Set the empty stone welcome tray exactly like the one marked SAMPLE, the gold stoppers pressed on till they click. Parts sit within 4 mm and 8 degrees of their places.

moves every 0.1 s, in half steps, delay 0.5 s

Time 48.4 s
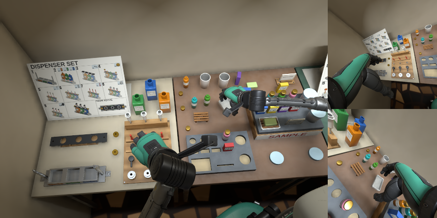C560 R561724383505600505460497592066t515506624i524587625m506587626r490541566l478539559e653689348 L491657302500600500554500416096t515512623i521394624m504394625r487393622l472396602e471664224

R510536611500522503500
R508546596500520503500
R505556572500514503500
R504554544503510503500
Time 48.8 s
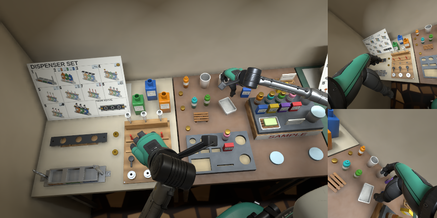C560 R563723406503600502475499597066t515506624i524587625m506587626r490541566l478539559e648688350 L491657302500600500554500416096t515512623i521394624m504394625r487393622l472396602e471664224

R503544521
R500530506503502500500
R500518500
R500510500
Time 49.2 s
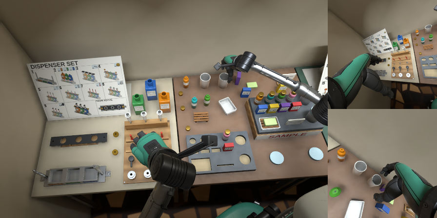C560 R566729428501600500489500599066t515506624i524587625m506588626r490541566l478539559e636688350 L491657302500600500554500416096t515512623i521394624m504394625r487393622l472396602e471664224

hold
hold
hold
hold
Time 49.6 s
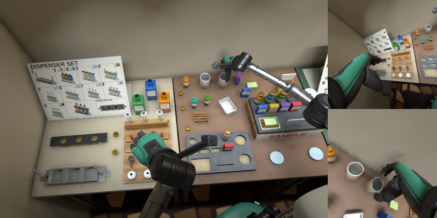C560 R567738434500600500494500600066t515506624i524587625m506588626r490541566l478539559e630690350 L491657302500600500554500416096t515512623i521394624m504394625r487393622l472396602e471664224

hold
R499516499t500501500i500499500
R499530499t500506500i500497500m500497499r500500499
R500536500t500502500m500498500r500499500
R500530500t500503500m500498500
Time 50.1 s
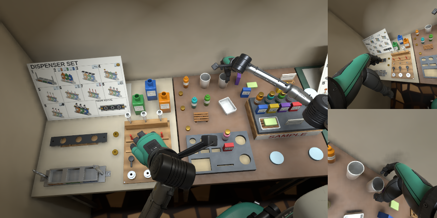C560 R567739434500600501494499600066t515506624i524587625m506588626r490541566l478539559e630691349 L491657302500600500554500416096t515512623i521394624m504394625r487393622l472396602e471664224

R500522500t500509500i500494500m500495500r500500498l501500499
R499516499t500502500i500498500m500499500r499500500l501500500
Rt500499500i500501500l500500501
Rm500501500r500500501
hold
